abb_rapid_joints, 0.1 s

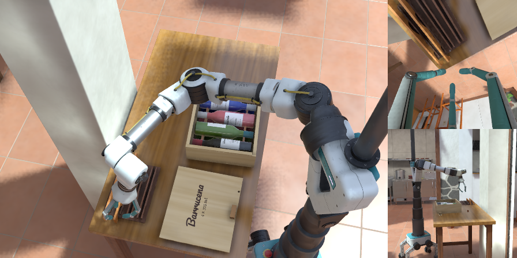R joints 71 38 -75 80 -116 75 130, 674 -154 153, 32 3 -95, -4 100 2, 40, tips 0 -26 199, 23 14 199, -23 14 199. Torso joints 475. Base. Camera 480 450 1611, -8 -52 -85, -98 19 -3
MoveAbsJ [71.2,38.2,-74.8,80.4,-116.2,75.2,129.7], vmax, fine, tool0;
g_MoveTo 40.5;
Set_thumb [0.0,-25.9,199.3];
Set_index [23.4,13.8,199.2];
Set_middle [-23.2,13.5,199.2];
Set_torso [475.4];
Set_base [0.0,0.0,0.0];

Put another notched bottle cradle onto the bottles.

MoveAbsJ [72.3,43.1,-76.9,83.5,-115.8,73.3,110.4], vmax, fine, tool0;
g_MoveTo 22.9;
Set_thumb [0.0,-18.9,198.3];
Set_index [14.4,7.8,197.2];
Set_middle [-14.2,8.5,197.2];
Set_base [-0.1,0.1,0.0];
